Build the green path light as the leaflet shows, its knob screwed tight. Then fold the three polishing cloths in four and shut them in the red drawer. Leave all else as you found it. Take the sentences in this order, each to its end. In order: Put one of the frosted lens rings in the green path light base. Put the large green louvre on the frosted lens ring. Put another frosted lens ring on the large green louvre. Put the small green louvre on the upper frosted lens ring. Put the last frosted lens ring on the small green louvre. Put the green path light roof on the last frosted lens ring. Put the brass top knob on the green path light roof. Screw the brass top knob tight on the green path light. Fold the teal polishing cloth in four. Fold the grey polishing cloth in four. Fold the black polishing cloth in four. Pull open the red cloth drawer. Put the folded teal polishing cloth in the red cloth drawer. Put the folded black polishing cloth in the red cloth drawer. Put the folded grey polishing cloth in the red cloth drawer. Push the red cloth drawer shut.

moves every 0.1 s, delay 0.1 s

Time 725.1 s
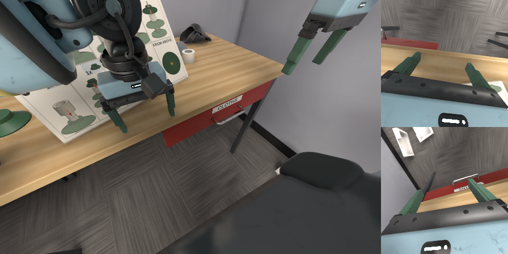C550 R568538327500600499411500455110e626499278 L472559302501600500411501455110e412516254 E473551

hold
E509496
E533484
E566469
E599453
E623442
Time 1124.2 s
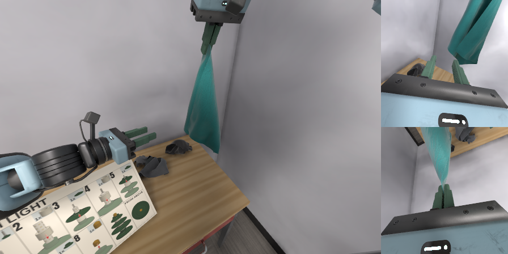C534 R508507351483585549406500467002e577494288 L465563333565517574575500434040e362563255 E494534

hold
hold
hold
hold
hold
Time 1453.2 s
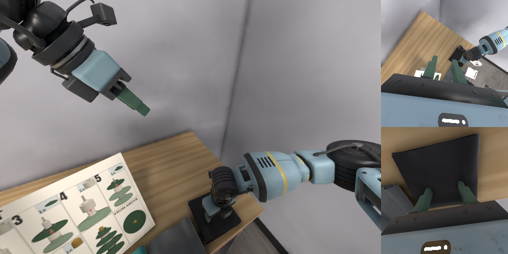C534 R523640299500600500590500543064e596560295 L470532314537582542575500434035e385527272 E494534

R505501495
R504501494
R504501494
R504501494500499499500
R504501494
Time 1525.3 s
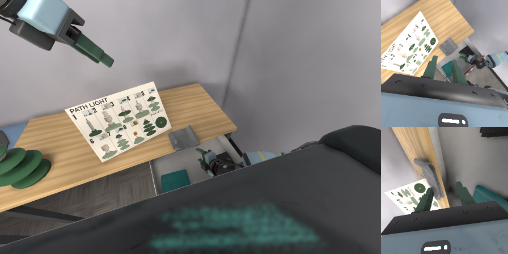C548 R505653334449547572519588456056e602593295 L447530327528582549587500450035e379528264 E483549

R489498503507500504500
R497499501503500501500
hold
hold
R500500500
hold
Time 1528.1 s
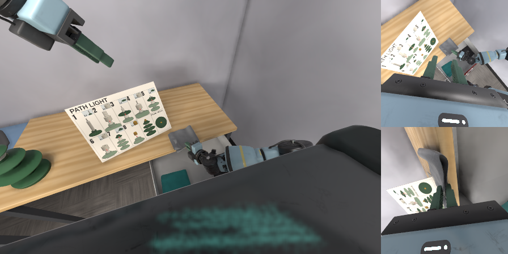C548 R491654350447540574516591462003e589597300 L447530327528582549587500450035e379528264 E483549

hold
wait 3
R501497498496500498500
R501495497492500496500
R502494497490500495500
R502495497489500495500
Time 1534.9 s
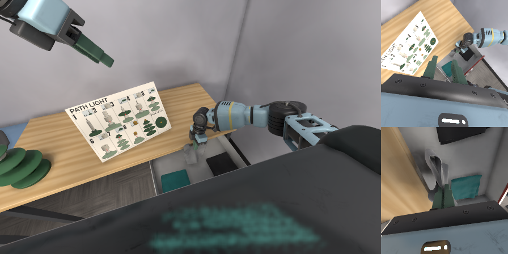C548 R503655342486597482538489408003e576572320 L447530327528582549587500450035e379528264 E483549

R501505498502500501500
R502505495503500501500
R503505493504500501500
R504505492504500502500
R504505492504500502500e509498498
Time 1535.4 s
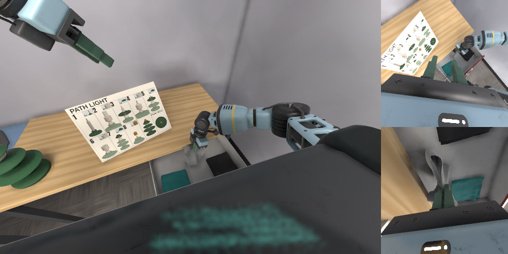C548 R504657339484598488539495408003e580573319 L447530327528582549587500450035e379528264 E483549

R504505492504500502500
R503505492504500502500
R504507490503500501500
R504506490503500501500
R504506490504500502500
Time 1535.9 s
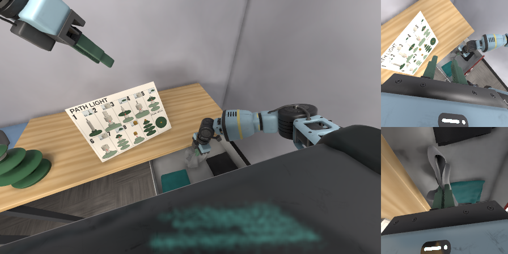C548 R506660335481598495539503408003e584573317 L447530327528582549587500450035e379529264 E483549

R504507490504500502500
R504507491504500501500
R504506491504500501500
R504507490504500502500
R504507490504500502500
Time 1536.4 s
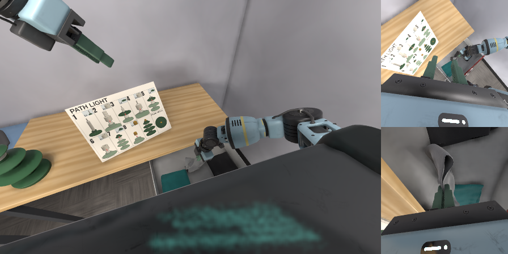C548 R509664330478598503538511408003e589575314 L447530327528582549587500450035e379528264 E483549

R504507491503500502500
R504507492503500501500
R504508493503500501500
R503508492503500501500
R503508492504500502500
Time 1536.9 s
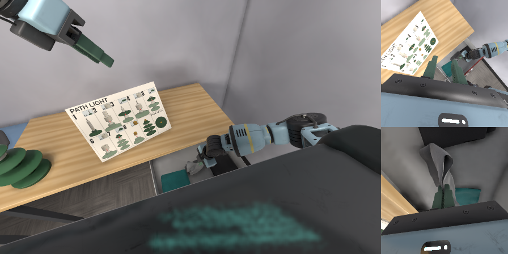C548 R511668325475597509538518409003e592578312 L447530327528582549587500450035e379528264 E483549

R503508492504500502500
R504508492503500501500
R503507493503500501500
R502504496
hold
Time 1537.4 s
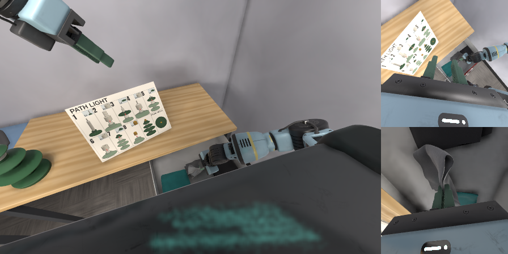C548 R512672321473595514537524410003e595582308 L447530327528582549587500450035e379528264 E483549

hold
R499500500
hold
hold
R501504497
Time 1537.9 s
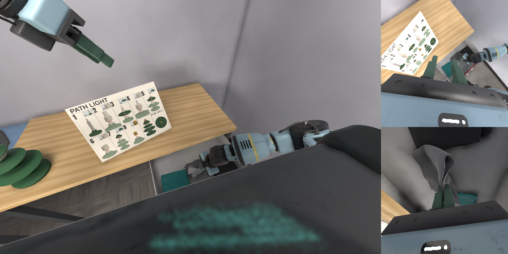C548 R512672321473595514537524410003e595582308 L447530327528582549587500450035e379528264 E483549

R502509494501499501500
R503511493502499501500
R504511494502500501500
R503510494502500501500e501505497
R503510494502500501500
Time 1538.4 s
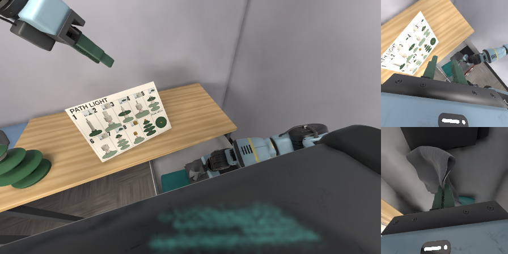C548 R513677318471594516537527411003e595585306 L447530327528582549587500450035e379529264 E483549

R502511495
R503511495501500500500
R502511495
R502510495501500500500
R501506497
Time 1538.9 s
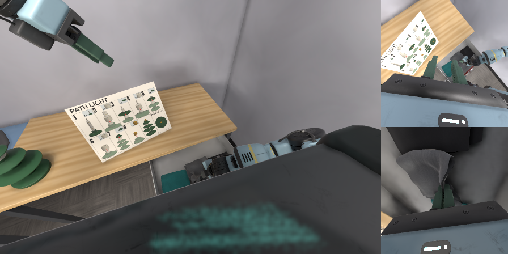C548 R515683314471594518537529412003e595588304 L447530327528582549587500450035e379528264 E483549

hold
hold
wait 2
R501499500499500500510
R501499499499500500519
R501499498499500500500
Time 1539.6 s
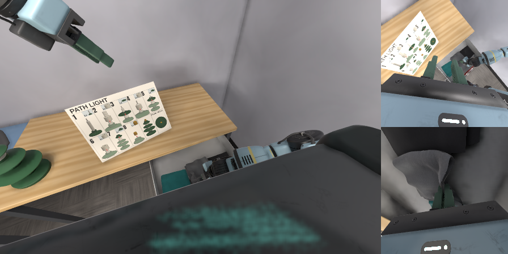C548 R515683314471594518537528412015e595588304 L447530327528582549587500450035e379528264 E483549

R501500498498500499512
R501499499498500499500
R500498499498500499511
R500498499498500499500
R500498499498500499512
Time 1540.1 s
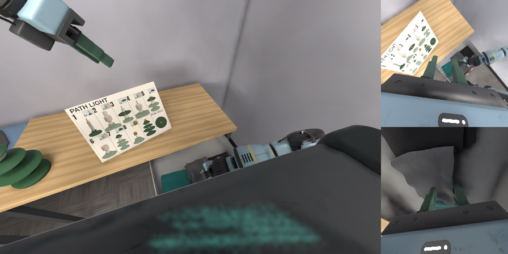C548 R516683313472595515538525411045e595587304 L447530327528582549587500450035e379528264 E483549

R501498499498500499500
R500498499498500500511
R500498499498500499500
R501499499498500499500
hold
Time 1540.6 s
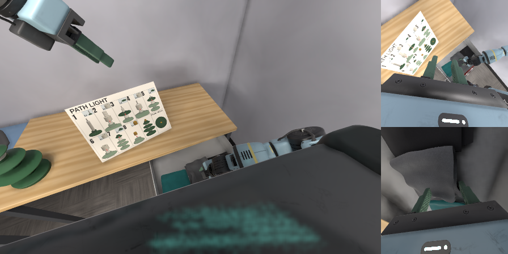C548 R516682312474596511538521410068e595586306 L447530327528582549587500450035e379528264 E483549

R500498500
R500490500
R500481500500500500497
R500478500500500500497
R499479500
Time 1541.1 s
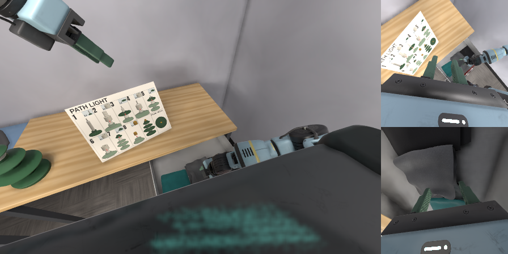C548 R516676312474596511538521410065e597583306 L447530327528582549587500450035e379528264 E483549

R500487500
hold
hold
hold
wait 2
R498501496496500497492
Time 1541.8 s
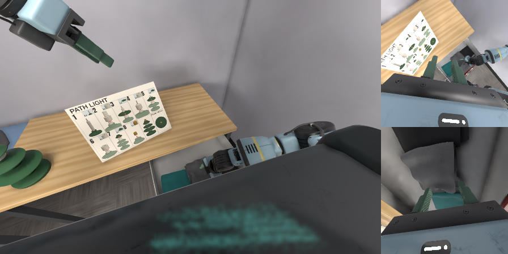C548 R516672312474596511538520410065e598581307 L447530327528582549587500450035e379528264 E483549

R497502491493500494483
R496502489493500494500
R497503489493500494490e485499508
R497502489493500493500
R497502490493500493491
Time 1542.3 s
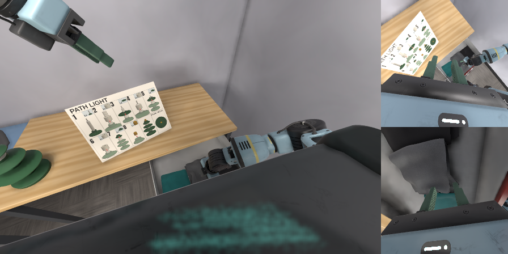C548 R514673308484599499540506408038e590581311 L447530327528582549587500450035e379528264 E483549

R497503489492501493500
R497502489492501493491
R497501489493500494500
R497502490493500494493
R498507492494500495500
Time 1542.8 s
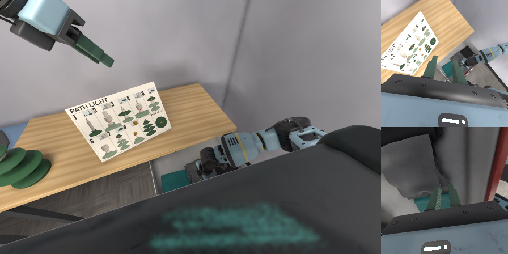C548 R513674301496599485539488409014e582583313 L447530327528582549587500450035e379528264 E483549

R498511494495500496495
R499513495495500496500
R499513495495499497494
R499513495495499497500
R499512496496500497500
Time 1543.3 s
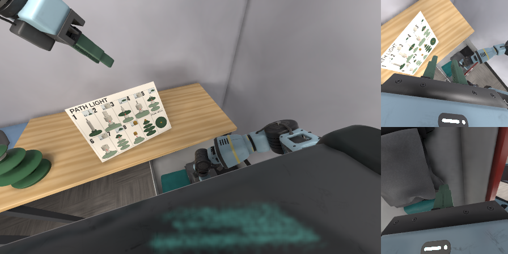C548 R512680298504597475538476411000e576587312 L447530327528582549587500450035e379528264 E483549

R499507498498500498500
R500502499499500499500
R500500500
hold
hold
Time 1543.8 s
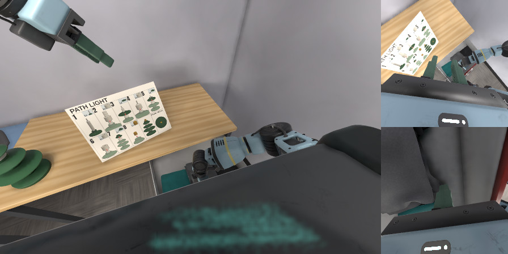C548 R512683297506596472537472412000e574589312 L447530327528582549587500450035e379528264 E483549

hold
R500501500
R500502500
R500503500
R500503500
R500503500
R500503500
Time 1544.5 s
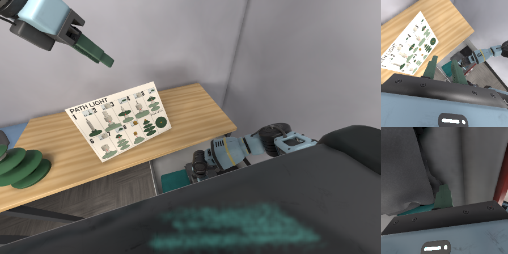C548 R512684297506596472537472412000e573589312 L447530327528582549587500450035e379528264 E483549

R500503500
R500503500
R500503500
R500503500
R500503500
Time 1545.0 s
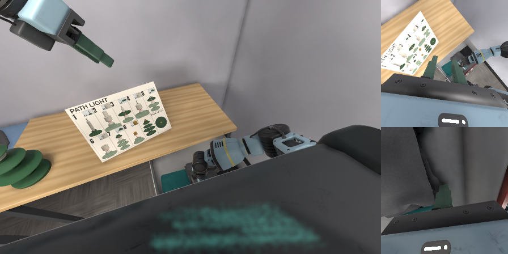C548 R512686297506596472537472412000e573590311 L447530327528582549587500450035e379528264 E483549

R500503500
R500503500
R500503500
R500504500
R500504500
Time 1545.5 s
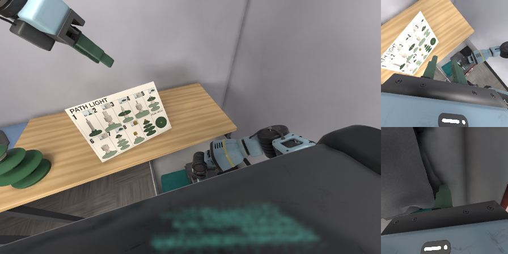C548 R512687297506596472537472412000e572591311 L447530327528582549587500450035e379528264 E483549

hold
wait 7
R499500501
R497500501
R495500500
R494501499
